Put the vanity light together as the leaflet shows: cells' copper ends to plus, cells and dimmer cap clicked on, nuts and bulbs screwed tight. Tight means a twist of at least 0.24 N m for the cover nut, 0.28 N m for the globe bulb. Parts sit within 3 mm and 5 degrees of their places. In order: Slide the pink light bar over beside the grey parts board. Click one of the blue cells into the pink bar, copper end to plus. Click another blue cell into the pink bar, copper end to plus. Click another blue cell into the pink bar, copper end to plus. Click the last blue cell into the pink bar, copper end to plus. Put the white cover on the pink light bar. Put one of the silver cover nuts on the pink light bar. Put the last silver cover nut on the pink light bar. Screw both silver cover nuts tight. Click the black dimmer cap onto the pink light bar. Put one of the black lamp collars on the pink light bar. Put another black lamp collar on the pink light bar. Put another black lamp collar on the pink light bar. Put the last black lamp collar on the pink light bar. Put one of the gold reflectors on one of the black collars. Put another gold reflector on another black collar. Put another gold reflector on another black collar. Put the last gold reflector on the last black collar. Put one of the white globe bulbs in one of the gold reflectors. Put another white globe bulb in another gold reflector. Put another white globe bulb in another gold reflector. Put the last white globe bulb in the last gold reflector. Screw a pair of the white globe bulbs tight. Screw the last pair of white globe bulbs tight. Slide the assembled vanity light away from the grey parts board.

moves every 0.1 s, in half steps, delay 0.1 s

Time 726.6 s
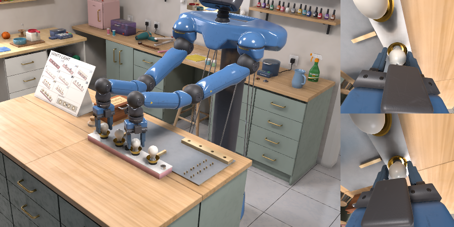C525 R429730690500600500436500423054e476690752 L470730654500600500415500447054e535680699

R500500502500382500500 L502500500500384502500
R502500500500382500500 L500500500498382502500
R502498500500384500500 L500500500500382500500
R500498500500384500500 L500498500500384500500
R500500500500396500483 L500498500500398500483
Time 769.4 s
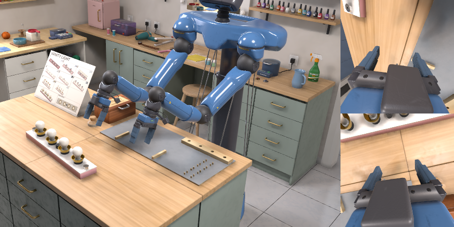C525 R413721695464587465430500572094e479713766 L474724652469592475561539569094e548711707

hold
L502498502
hold
L502498502
hold
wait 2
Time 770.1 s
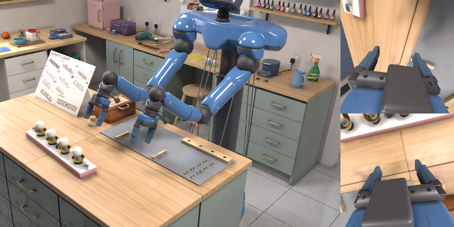C525 R413721695464587465430500572094e479712766 L475723653469592475561539569094e548711707

hold
hold
hold
hold
hold
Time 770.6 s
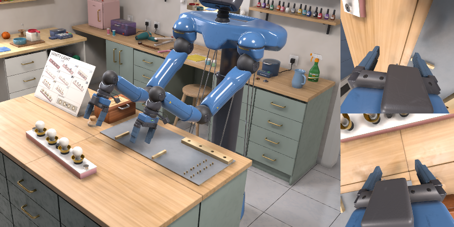C525 R413721695464587465430500572094e479713766 L475723653469592475561539569094e548711707

done
